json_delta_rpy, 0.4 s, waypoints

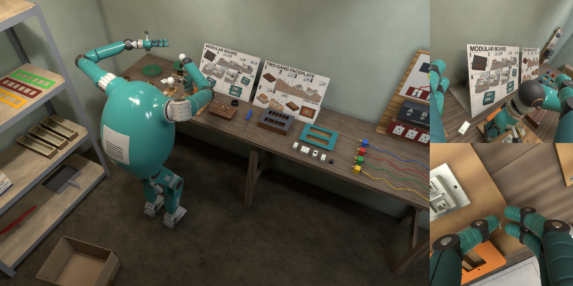R 535 58 850, 6 6 -100, 43 90 8, 6, tips 0 -12 146, 12 11 146, -12 11 147. L 533 213 1163, 64 -76 -7, -70 -62 35, 126, tips 0 75 145, 12 -74 147, -12 -74 147. Base. Camera -862 -991 2171, 58 35 -73, 51 -86 0

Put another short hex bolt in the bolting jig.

{"right": {"position": {"x": 0.4, "y": -2.2, "z": -2.0}, "grip": 0.07, "thumb": {"thumb_x": 0.0, "thumb_y": -3.6, "thumb_z": 0.7}, "index": {"index_x": 0.0, "index_y": -0.1, "index_z": 0.0}, "middle": {"middle_x": 0.0, "middle_y": -0.2, "middle_z": -0.1}}, "left": {"position": {"x": 0.3, "y": 0.1, "z": -0.1}, "rotation": {"roll": 0.4, "pitch": 0.0, "yaw": -0.1}, "thumb": {"thumb_x": 0.0, "thumb_y": 0.2, "thumb_z": 0.5}, "index": {"index_x": 0.0, "index_y": 0.1, "index_z": 0.1}, "middle": {"middle_x": 0.0, "middle_y": 0.1, "middle_z": 0.1}}, "base": {"forward": -0.6, "left": -0.4, "turn_left": 0.0}}
